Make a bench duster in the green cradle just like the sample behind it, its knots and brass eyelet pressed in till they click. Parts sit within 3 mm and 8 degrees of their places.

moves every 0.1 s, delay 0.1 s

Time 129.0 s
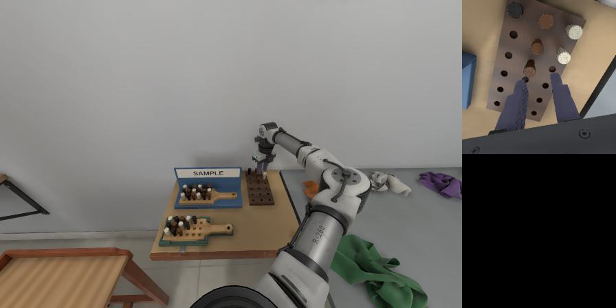C537 R536637396499600499584501554028e560568309

R512524511
R504517504
R501506501
hold
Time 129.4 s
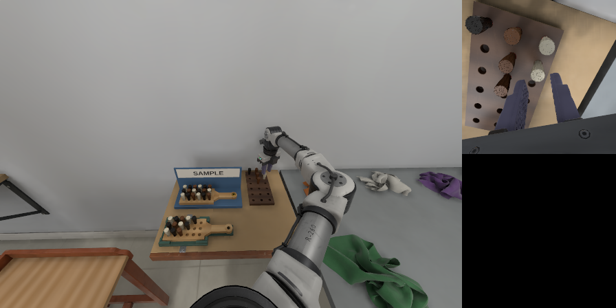C537 R542644400500600500585500553028e557574312

hold
R499506501
R500511501e498502503
R500514501
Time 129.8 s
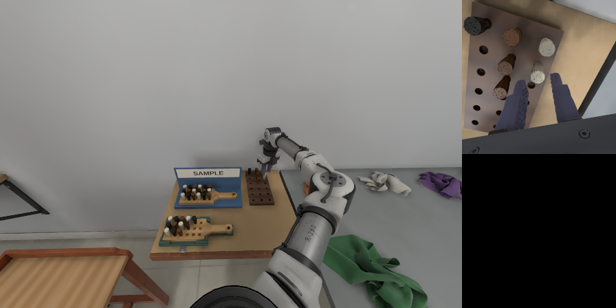C537 R542645401500600500585500553028e557575312

R500512500
R500509500
R500504500
hold
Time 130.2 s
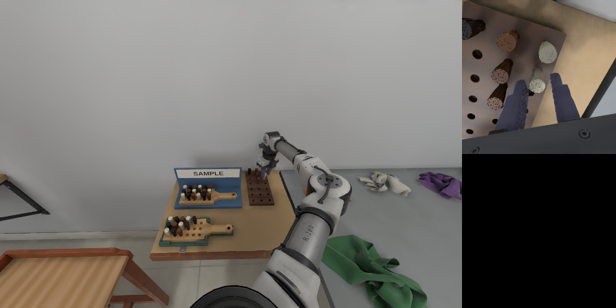C537 R542650401500600500585500553028e556577313

hold
R500500500500501500472
hold
hold
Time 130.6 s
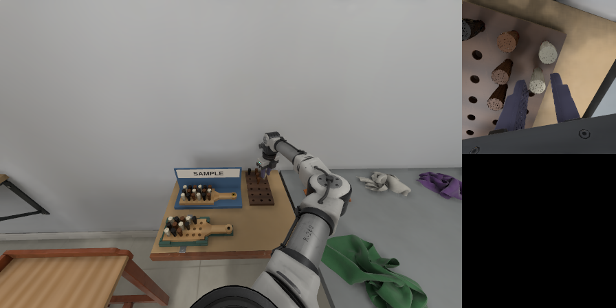C537 R542651401500600500585500552028e556577313

hold
hold
hold
R500498500
R500485500
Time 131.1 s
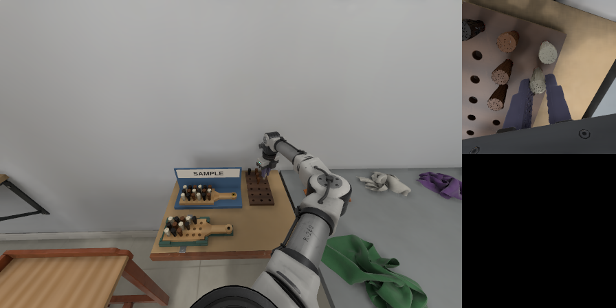C537 R542650401500600500586500552017e556577313

R500469500
R498458499e500477498
R495457495e501475497
R485466486499499500500e506478490
